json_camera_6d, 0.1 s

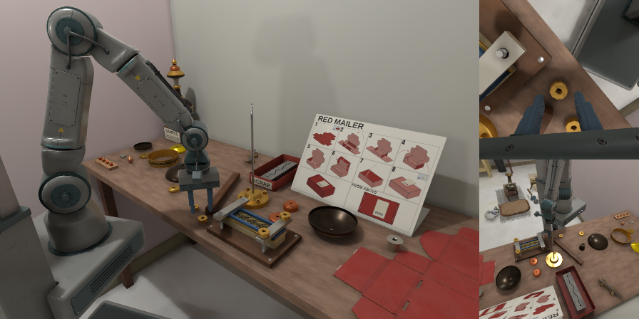R -112 143 879, 3 92 40, -98 10 -18, 40. Base. Camera 528, -3 -92 -40
{"arm": {"position": [-0.112, 0.143, 0.879], "rotation": [0.203, 0.384, -0.901, -0.979, 0.103, -0.176], "gripper": 0.040}, "base": [0.000, 0.000, 0.000]}

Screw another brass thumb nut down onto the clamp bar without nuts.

{"arm": {"position": [-0.111, 0.149, 0.880], "rotation": [0.201, 0.384, -0.901, -0.979, 0.102, -0.175], "gripper": 0.040}, "base": [0.000, 0.000, 0.000]}
